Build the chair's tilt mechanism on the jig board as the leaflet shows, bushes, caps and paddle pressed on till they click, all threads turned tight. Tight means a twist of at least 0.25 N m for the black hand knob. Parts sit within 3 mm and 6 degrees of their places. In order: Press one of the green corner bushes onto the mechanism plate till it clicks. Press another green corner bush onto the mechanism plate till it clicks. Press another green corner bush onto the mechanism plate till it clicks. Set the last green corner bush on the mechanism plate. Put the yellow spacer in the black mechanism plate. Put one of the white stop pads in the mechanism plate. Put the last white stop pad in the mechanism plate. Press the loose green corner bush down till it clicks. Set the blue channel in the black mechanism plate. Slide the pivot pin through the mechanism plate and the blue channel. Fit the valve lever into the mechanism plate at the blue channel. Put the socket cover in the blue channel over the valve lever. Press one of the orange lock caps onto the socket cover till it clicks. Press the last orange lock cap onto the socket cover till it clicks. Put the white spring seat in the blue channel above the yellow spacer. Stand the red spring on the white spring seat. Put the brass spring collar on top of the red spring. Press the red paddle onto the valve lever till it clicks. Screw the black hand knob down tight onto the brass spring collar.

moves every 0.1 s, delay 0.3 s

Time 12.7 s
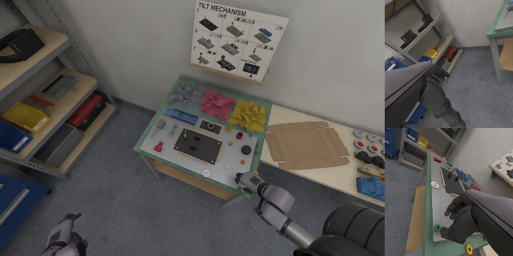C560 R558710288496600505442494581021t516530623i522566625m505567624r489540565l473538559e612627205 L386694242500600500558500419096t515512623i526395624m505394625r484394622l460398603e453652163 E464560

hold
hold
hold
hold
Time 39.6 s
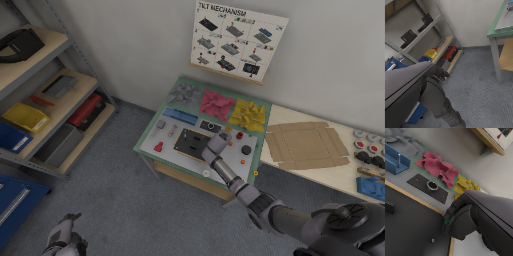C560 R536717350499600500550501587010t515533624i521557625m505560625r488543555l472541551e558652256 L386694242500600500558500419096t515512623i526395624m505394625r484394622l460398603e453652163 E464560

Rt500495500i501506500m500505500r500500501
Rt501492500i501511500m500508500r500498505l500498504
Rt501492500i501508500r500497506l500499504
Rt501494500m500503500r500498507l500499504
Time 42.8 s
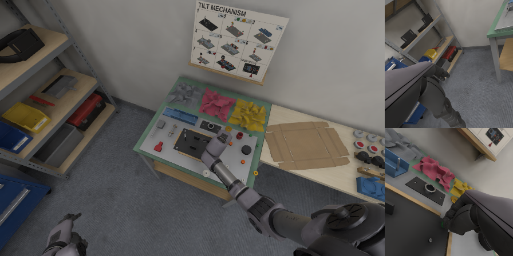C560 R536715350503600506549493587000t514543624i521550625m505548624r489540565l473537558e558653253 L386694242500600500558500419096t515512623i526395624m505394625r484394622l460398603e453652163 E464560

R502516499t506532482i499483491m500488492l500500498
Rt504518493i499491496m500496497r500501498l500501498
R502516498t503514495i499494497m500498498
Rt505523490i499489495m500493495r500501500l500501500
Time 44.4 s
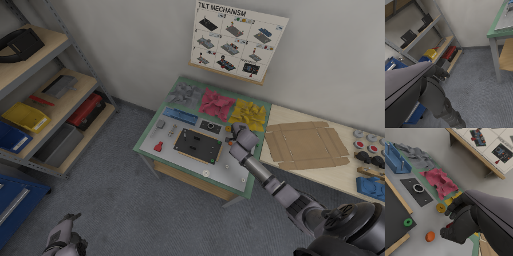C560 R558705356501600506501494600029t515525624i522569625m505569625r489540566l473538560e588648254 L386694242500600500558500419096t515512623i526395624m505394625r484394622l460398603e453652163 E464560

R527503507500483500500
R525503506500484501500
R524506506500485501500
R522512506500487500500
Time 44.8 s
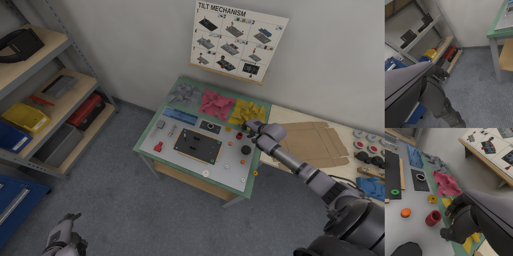C560 R576706360498600506462494592029t515525624i522569625m505569625r489540566l473538560e612633262 L386694242500600500558500419096t515512623i526395624m505394625r484394622l460398603e453652163 E464560

R514512504500491500500
R505507501500495500500
hold
hold
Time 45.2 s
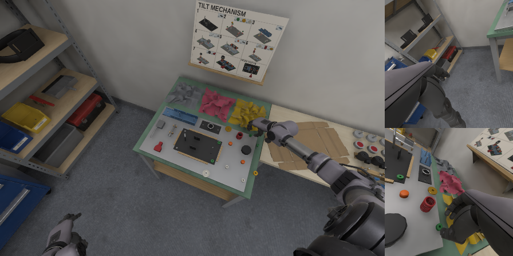C560 R586710363496600506444493583029t515525624i522569625m505569625r489540566l473538560e617626269 L386694242500600500558500419096t515512623i526395624m505394625r484394622l460398603e453652163 E464560

hold
R500500500
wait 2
R497508498
R494516497
R494517498
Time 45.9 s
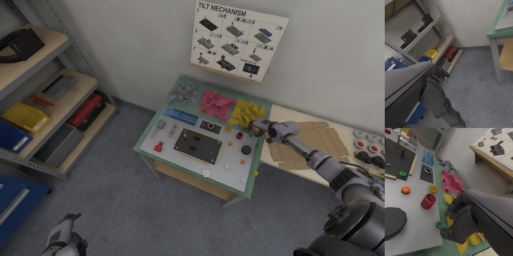C560 R586711363496600506442493581029t515525624i522569625m505569625r489540566l473538560e616626271 L386694242500600500558500419096t515512623i526395624m505394625r484394622l460398603e453652163 E464560

R497513500
R500507501
R500503500
hold
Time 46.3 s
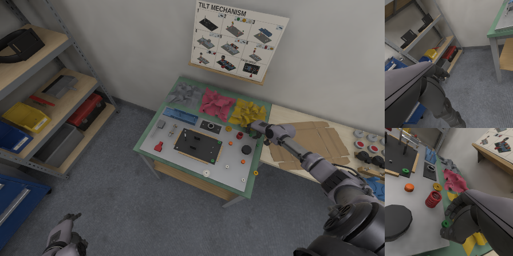C560 R585716362496600506442493581029t515525624i522569625m505569625r489540566l473538560e612630270 L386694242500600500558500419096t515512623i526395624m505394625r484394622l460398603e454652163 E464560

hold
Rt500502500i500498500m500498500
Rt500506500i500495500m500495500
Rt500509500i499492500m500491500
Rt500510500i499492500m500495500
Rt500504500m500495500
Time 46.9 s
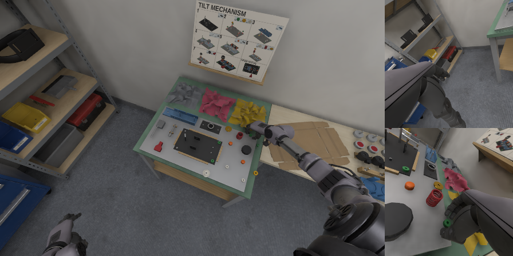C560 R585718362496600506442493581029t515525624i522569625m505569625r489540566l473538560e610631271 L386694242500600500558500419096t515512623i526395624m505394625r484394622l460398603e453652163 E464560

Rt500504500i500496500m500496500
Rt501503499i500498499m500497499
Rt501509497i500496499m500496498r500501498l500500498
R500497500t502514495i500494498m500494497r500500497
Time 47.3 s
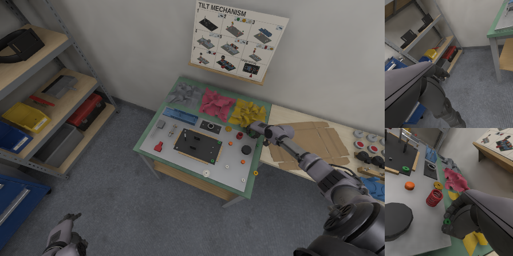C560 R585718362496600506442493581012t515534625i522561626m505562626r489540566l473538560e610631271 L386694242500600500558500419096t515512623i526395624m505394625r484394622l460398603e453652163 E464560

R499484500t501513495l500500497
R495470499t501513496i499492497m500493497r500500497
R480467497m500492497r500500497l500500498
R463473495499500500500l500500498
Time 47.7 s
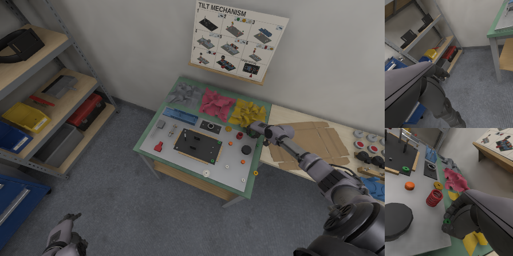C560 R584717362496600506442493581010t515535624i522560625m505560625r489540564l473538558e611631271 L386694242500600500558500419096t515512623i526395624m505394625r484394622l460398603e453652163 E464560

R450488494m500493497r500500497l500500498
R445500494499500499500
R444506495499500499500t501513496r500501497l500501498
R443506497
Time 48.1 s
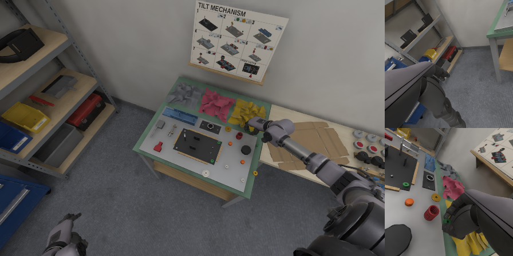C560 R579706361496600506442493581009t515535624i522559625m505559625r489540561l473538556e616627268 L386694242500600500558500419096t515512623i526395624m505394625r484394622l460398603e453652163 E464560

R444506499499500500500
R444507501499500499500r500501499l500501498
R445507503499500499500
R444507505499500499500
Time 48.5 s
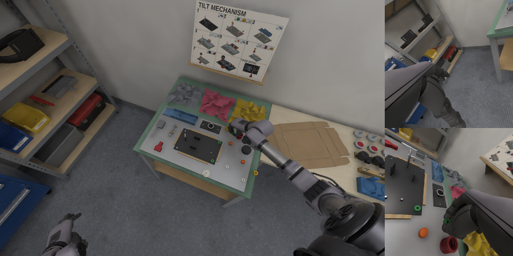C560 R553706359497600504442495581009t515535624i521559625m505559625r488541557l473538553e599641265 L386694242500600500558500419096t515512623i526395624m505394625r484394622l460398603e454652163 E464560

R444506508499500499500r500501499l500501499
R445506510499500499500
R447506513
R447506514499500500500
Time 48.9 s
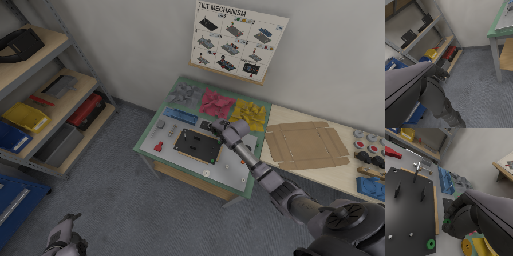C560 R528709360499600502442498581009t515535624i521559625m505559625r488542556l472539551e574649266 L386694242500600500558500419096t515512623i526395624m505394625r484394622l460398603e454652163 E464560

R448507515499500499500
R450507516
R460507513
R472508509500500500500
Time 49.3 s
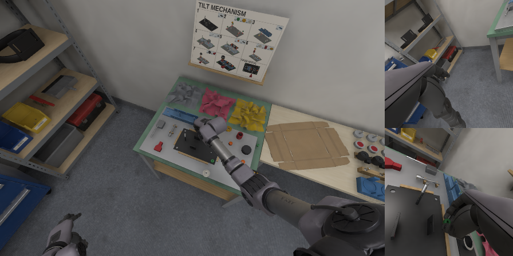C560 R505712365499600500442500581009t515535624i521559625m505559625r488543556l472540551e550647273 L386694242500600500558500419096t515512623i526395624m505394625r484394622l460398603e454652163 E464560

R487506504
R497502501
hold
hold
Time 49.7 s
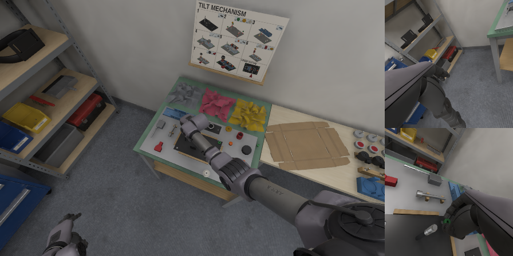C560 R487715371500600499442501581009t515535624i521559625m505559625r488543556l472540551e532636284 L386694242500600500558500419096t515512623i526395624m505394625r484394622l460398603e454652163 E464560

hold
R500500500
hold
hold
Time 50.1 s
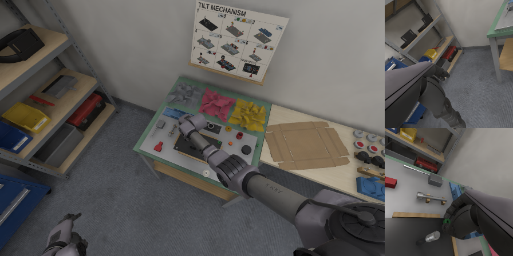C560 R486715371500600499442501581009t515535624i521559625m505559625r488543556l472540551e531635284 L386694242500600500558500419096t515512623i526395624m505394625r484394622l460398603e453652163 E464560

R501502498
R502505497
R502505497
R501503499
R500502500
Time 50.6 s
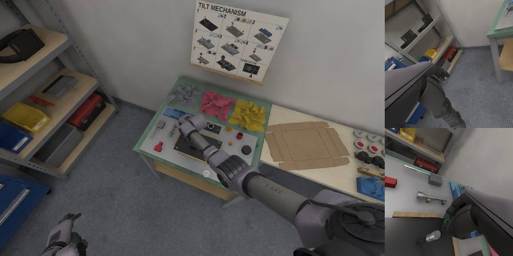C560 R487716370500600500442500581009t515535624i521559625m505559625r488543556l472540551e531636284 L386694242500600500558500419096t515512623i526395624m505394625r484394622l460398603e453652163 E464560

hold
hold
R499501501
R498501503
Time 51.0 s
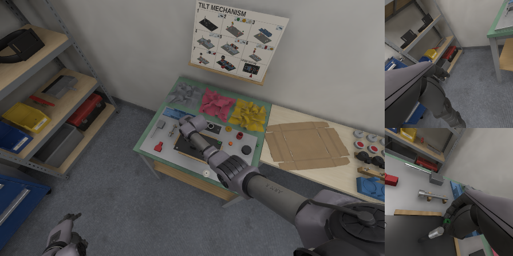C560 R487717370500600500442500581008t515535624i521559625m505559625r488543556l472540551e531636284 L386694242500600500558500419096t515512623i526395624m505394625r484394622l460398603e453652163 E464560

hold
R500500500t500514496i500495499
R500501500500500500500
R500501500
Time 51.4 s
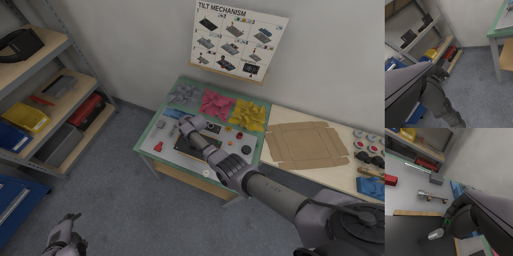C560 R486717371500600499442501581009t515534624i521558625m505558625r488543556l472540551e531635285 L386694242500600500558500419096t515512623i526395624m505394625r484394622l460398603e453652163 E464560

hold
hold
hold
R501501501
R500501501
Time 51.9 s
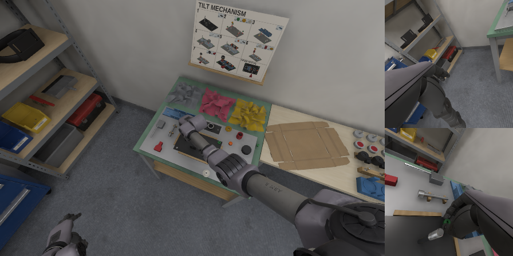C560 R487717371500600499442501581009t514534624i521558625m505559625r488543556l472540551e531635285 L386694242500600500558500419096t515512623i526395624m505394625r484394622l460398603e453652163 E464560

R499501500
hold
R499501499
R500501499
R501501500
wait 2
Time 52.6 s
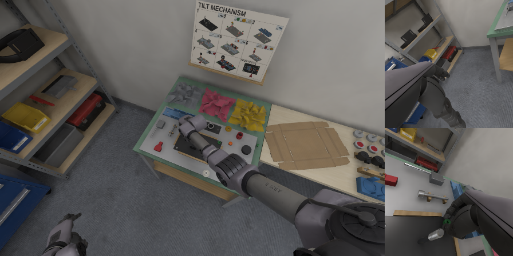C560 R486717370500600499442501581009t514534624i521558625m505559625r488543556l472540551e531635285 L386694242500600500558500419096t515512623i526395624m505394625r484394622l460398603e453652163 E464560

hold
Rt501507498i500497499m500497499
R500500500t499500500i500499500m500499500
Rt500499500i500501500m500501500
Ri500501500
Rt500499500i500502500m500501500
Rm500501500
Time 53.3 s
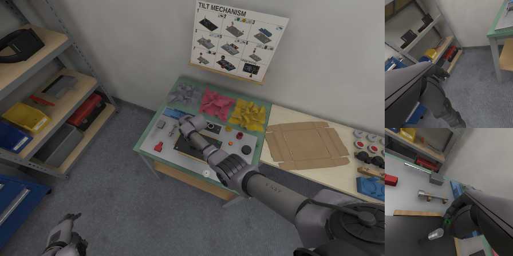C560 R487717370500600499442501581010t514534625i521558625m505559625r488543556l472540551e531635285 L386694242500600500558500419096t515512623i526395624m505394625r484394622l460398603e453652163 E464560

Rt500495500i501506500m500505500r500500501
Rt501492499i501509499m500509499r500498505l500499504
Rt501492500i501507500m500507500r500499505
Ri500503500m500503500r500499505l500499504
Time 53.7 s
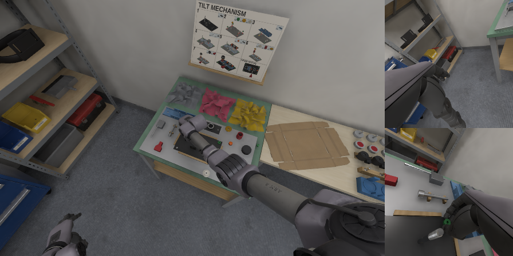C560 R487717370500600499442501581013t514532625i522560626m505561625r488543556l472540551e531635285 L386694242500600500558500419096t515512623i526395624m505394625r484394622l460398603e453652163 E464560

Rt501499500r500499505l500499504
Rt500501500m500499500r500499505l500499504
R500496500502500501500t500502500l500499504
R500489499505500504500
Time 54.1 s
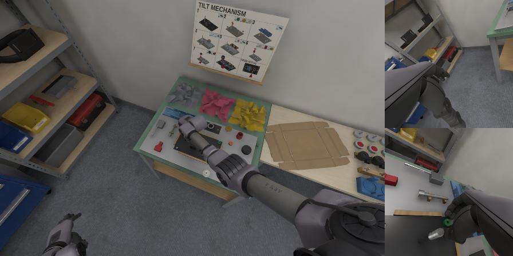C560 R487717370500600499442501581029t515525624i522568625m505569625r488541561l473539555e531635285 L386694242500600500558500419096t515512623i526395624m505394625r484394622l460398603e453652163 E464560

R501489498506500504500r500500501
R501494499
hold
hold
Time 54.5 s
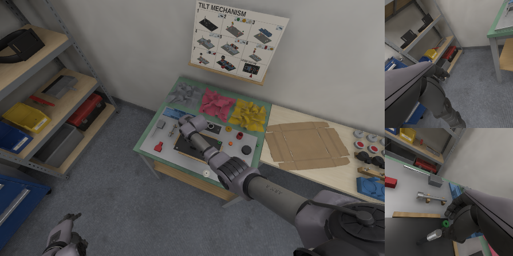C560 R486715370498600503442496581027t515526624i522568625m505568625r489540565l473538559e533638282 L386694243500600500558500419096t515512623i526395624m505394625r484394622l460398603e453652163 E464560

hold
Rt500504500i500497500m500497500
Rt500505500i500495500m500495500
Rt500505500
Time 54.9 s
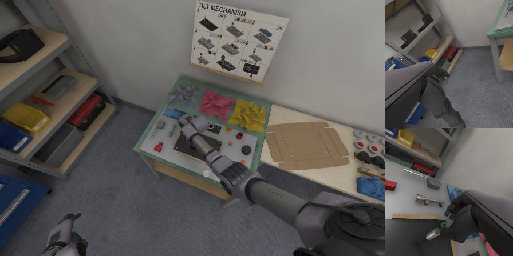C560 R486713371496600506442493581026t515526624i522568625m505568625r489540566l473538560e535640280 L386694242500600500558500419096t515512623i526395624m505394625r484394622l460398603e453652163 E464560

Rt500505500i500495500m500495500
Rt500504500i500495500m500495500
Rt500504500i500495500m500495500
Rt500505500i500495500m500495500
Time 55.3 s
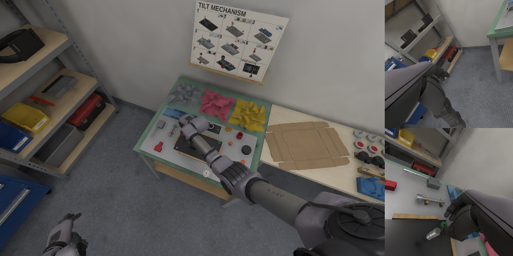C560 R486713370496600506442493581018t515530624i522564625m505564625r489540566l473538560e535640280 L386694242500600500558500419096t515512623i526395624m505394625r484394622l460398603e453652163 E464560

Rt500505500i500495500m500495500
Rt500505500i500495500m500495500
Rt500505500i499495500m500495500
R501502500m500498500
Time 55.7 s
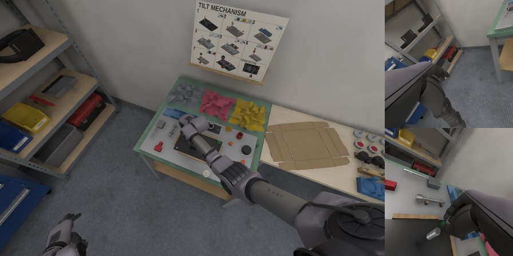C560 R486713370496600506442493581007t515535625i521558625m505558625r489540566l473538560e535639280 L386694242500600500558500419096t515512623i526395624m505394625r484394622l460398603e453652163 E464560

R501505500t502516494i499491497m500493496r500500499l500500499
R501507500t505535481i498481491m500483490r500500497l500500497
R501508500t507542473i498476487m500480487
R501511499t505532481i498481490m500486491r500500497
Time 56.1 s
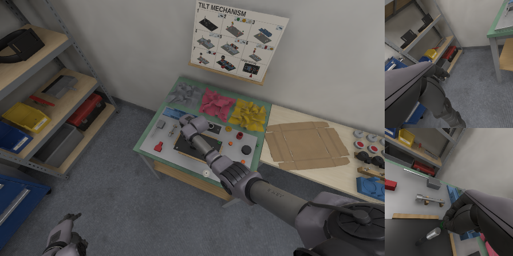C560 R487714370496600506442493581000t515541625i521553626m505552625r489540566l473538560e535639280 L386694242500600500558500419096t515512623i526395624m505394625r484394622l460398603e453652163 E464560

R501515498t509543469i498473485m500481487r500500497l500500498
R502517497t508540472i498475486m500482488l500500498
Rt507537476i498477488m500484490r500500497l500500498
Rt506533480i498480490m500487492r500501497l500500498
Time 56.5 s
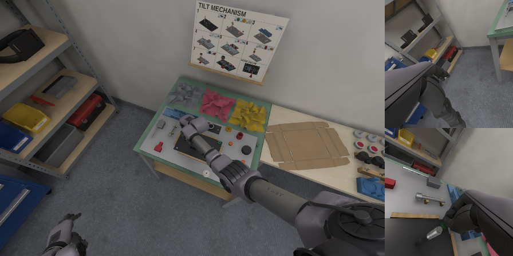C560 R486715371496600506442492581000t514546623i521552625m505548623r489540563l473538557e534638281 L386694243500600500558500419096t515512623i526395624m505394625r484394622l460398603e453652163 E464560

Rt505528484i499483492m500490494r500501498l500501498
Rt504524488i499485493m500492495l500501499
Rt503518491i499489495m500495497r500500501l500501500
R502514496t502513494i499492497m500498499l500500501
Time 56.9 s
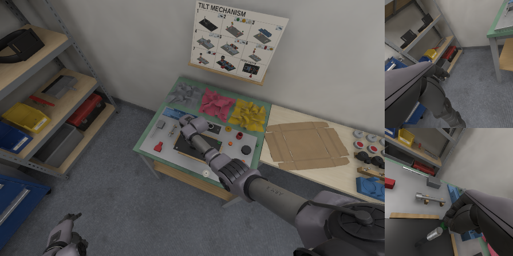C560 R486716371496600506442493581000t514546623i521551625m505547622r489541559l473538554e533638282 L386694242500600500558500419096t515512623i526395624m505394625r484394622l460398603e453652163 E464560

R501506497t501507496i500495498m500500501r500500502l500500502
R500497499t500502498i500498499m500502501r500500502
R499488500r500500503l500500502
R500483500t500499500i500499500m500503501r500500501l500500501
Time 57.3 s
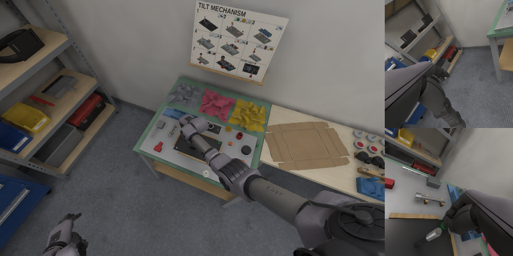C560 R486715372496600506442493581000t515545623i521552625m505547623r488541559l473539554e533638282 L386694243500600500558500419096t515512623i526395624m505394625r484394622l460398603e453652163 E464560

R500489500
Rr500500499l500500499
Rt500501500
R500500500r500500499
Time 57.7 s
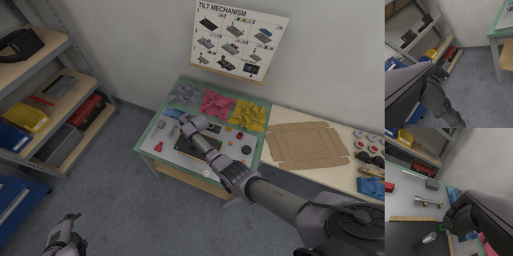C560 R486711371496600506442493581000t515543622i521553626m505549624r489541562l473539556e535639280 L386693242500600500558500419096t515512623i526395624m505394625r484394622l460398603e453652163 E464560

hold
Rt500495501i501508502m500498499
Rt499480504i502523504m500489483r500500501
Rt498463503i504538502m500488464r500499503l500499502
Rt501454499i504538498m500495456r500499505l500499503
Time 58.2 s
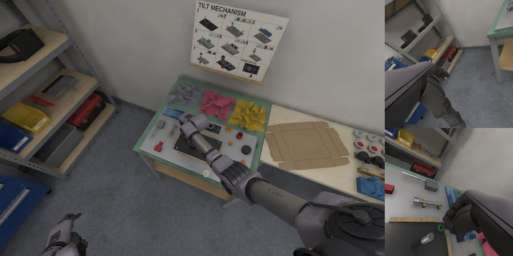C560 R486710371496600506442493581000t515542623i521553626m505552625r488541561l473539555e535639280 L386694242500600500558500419096t515512623i526395624m505394625r484394622l460398603e453652163 E464560

Rt501463497i503531495l500499504
hold
Rt500491498m500501496r500500501
Rm500501497
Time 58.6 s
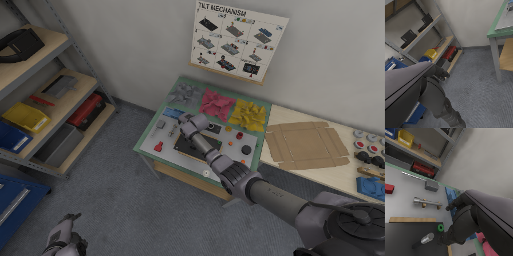C560 R486710371496600506442493581049t514502626i525592628m505540584r489540564l473538557e535639280 L386694242500600500558500419096t515512623i526395624m505394625r484394622l460398603e453652163 E464560

hold
R502498499500501501500t501502501i500498501
R508488498499503501500t500505501i499494501
R517480496497507502500t500509501i499491501
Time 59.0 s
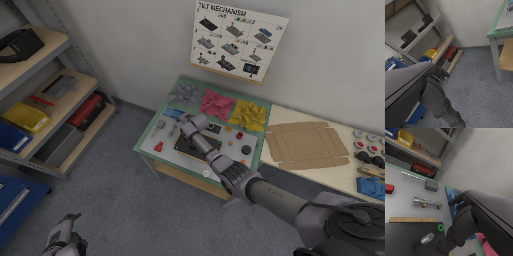C560 R486710371496600506442493581071t515487623i526605625m505543575r489540566l473537559e535639280 L386694242500600500558500419096t515512623i526395624m505394625r484394622l460398603e453652163 E464560

R532484493496513504500t500511501i499490500
R546492490495518505500t500512501i499490500
R551499487494520506500i499490500
R551501487494520507500i499490500
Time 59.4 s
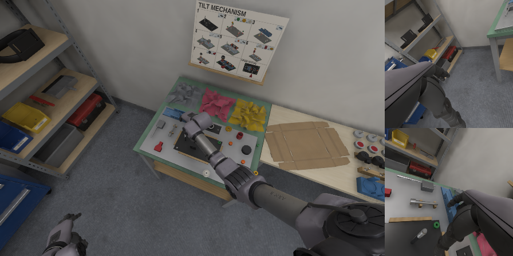C560 R491704370494600504449494586062t515493624i525597626m505543575r489540566l473537559e539642277 L386694243500600500558500419096t515512623i526395624m505394625r484394622l460398603e453652163 E464560

R552502488495520508500t500502498i499490500
R553502487496521508500t500505499i499489500
R552502487497521508500t500508500i499489500
R551503487497521508500t500510500i499489500
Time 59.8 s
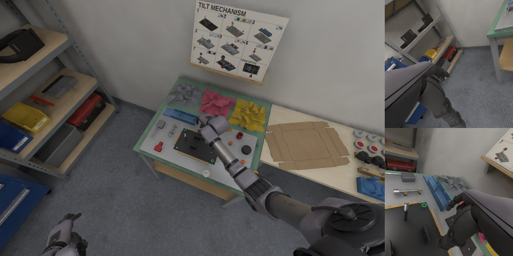C560 R513704365484599499477498597045t515504625i524584626m505543575r489540566l473537559e556649268 L386694242500600500558500419096t515512623i526395624m505394625r484394622l460398603e453652163 E464560

R552503487498521509500t500510500i500495500
R552502486498521509500t500509500i499495500
R552502486499521509500t500509500i500496500
R552503486500521509500t500509500
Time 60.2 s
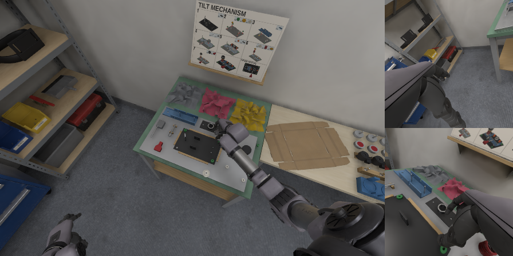C560 R535704359472596501508501600029t515513625i523571626m505543575r489540566l473537559e577650260 L386694242500600500558500419096t515512623i526395624m505394625r484394622l460398603e453652163 E464560

R552503486501521509500t501515497i499482495m500500498r500500499l500500499
R551502486501520509500t500500499i500499500m500500499r500500501l500500501
R550502486502520509500t499500500r500500501
R550503486503521508500t500497501i501509502m500500501r500500501l500500501
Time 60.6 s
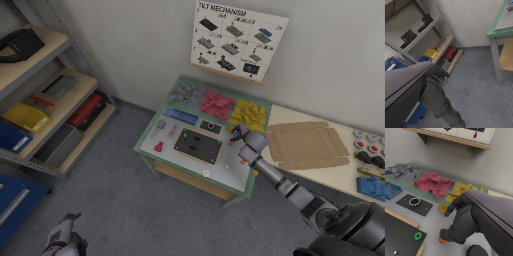C560 R557705353461591511538505592016t515524625i522566626m505543575r489540566l473537559e598644252 L386694242500600500558500419096t515512623i526395624m505394625r484394622l460398603e453652163 E464560

R551503485503522508500t500500501
R549505485504521508500
R545513487504519507500
R537521489504515506500
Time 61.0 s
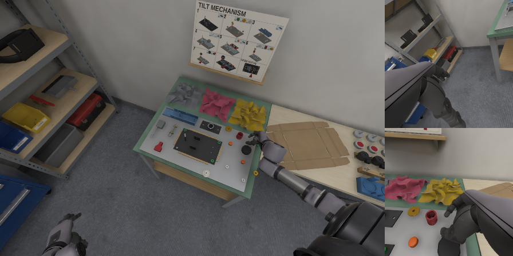C560 R579706347456585527564509577014t515526624i522566626m505543574r489540567l473537560e615634247 L386694242500600500558500419096t515512623i526395624m505394625r484394622l460398603e453652163 E464560

R522525493503510504500
R508523498
R501514500500502501500
hold
